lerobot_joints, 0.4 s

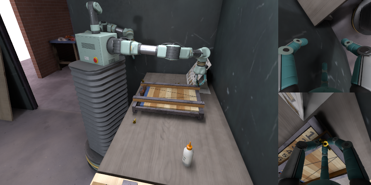R joints 79 83 -90 62 -114 95 -95, 365 -701 133, 1 1 -100, -71 -71 -1, 11, tips 0 -14 145, 15 7 146, -9 6 145. L joints 105 18 -109 97 -112 79 -107, 547 34 221, 23 -8 -97, -93 -31 -20, 100, tips 0 58 147, 51 -29 146, -50 -29 147. Torso joints 429. Base. Camera -790 -963 663, 71 51 -48, 57 -82 -3
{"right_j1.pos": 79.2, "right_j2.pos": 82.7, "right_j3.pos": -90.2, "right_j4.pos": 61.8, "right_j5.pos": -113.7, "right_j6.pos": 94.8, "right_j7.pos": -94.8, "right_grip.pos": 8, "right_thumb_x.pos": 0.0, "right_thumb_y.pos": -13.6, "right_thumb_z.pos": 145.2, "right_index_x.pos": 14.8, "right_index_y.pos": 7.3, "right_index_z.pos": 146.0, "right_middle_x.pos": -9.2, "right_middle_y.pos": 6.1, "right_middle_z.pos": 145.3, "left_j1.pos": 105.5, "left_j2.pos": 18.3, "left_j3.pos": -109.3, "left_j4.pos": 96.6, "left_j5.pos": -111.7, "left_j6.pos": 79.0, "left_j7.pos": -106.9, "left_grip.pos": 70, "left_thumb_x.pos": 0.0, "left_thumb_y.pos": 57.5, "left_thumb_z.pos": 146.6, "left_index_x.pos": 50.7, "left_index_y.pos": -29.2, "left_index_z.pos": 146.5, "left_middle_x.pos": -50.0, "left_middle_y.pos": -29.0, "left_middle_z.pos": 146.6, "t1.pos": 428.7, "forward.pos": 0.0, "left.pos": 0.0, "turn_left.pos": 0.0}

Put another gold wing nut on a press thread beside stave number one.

{"right_j1.pos": 77.1, "right_j2.pos": 82.8, "right_j3.pos": -88.5, "right_j4.pos": 62.5, "right_j5.pos": -113.7, "right_j6.pos": 93.9, "right_j7.pos": -68.7, "right_grip.pos": 0, "right_thumb_x.pos": -1.0, "right_thumb_y.pos": -1.6, "right_thumb_z.pos": 139.2, "right_index_x.pos": -1.3, "right_index_y.pos": -1.8, "right_index_z.pos": 137.0, "right_middle_x.pos": 1.3, "right_middle_y.pos": -3.1, "right_middle_z.pos": 138.5, "left_j1.pos": 105.5, "left_j2.pos": 18.3, "left_j3.pos": -109.2, "left_j4.pos": 96.5, "left_j5.pos": -111.7, "left_j6.pos": 79.0, "left_j7.pos": -106.9, "left_grip.pos": 70, "left_thumb_x.pos": 0.0, "left_thumb_y.pos": 57.7, "left_thumb_z.pos": 146.2, "left_index_x.pos": 50.9, "left_index_y.pos": -29.1, "left_index_z.pos": 146.2, "left_middle_x.pos": -50.6, "left_middle_y.pos": -29.1, "left_middle_z.pos": 146.5, "t1.pos": 428.5, "forward.pos": -0.1, "left.pos": 0.0, "turn_left.pos": 0.0}
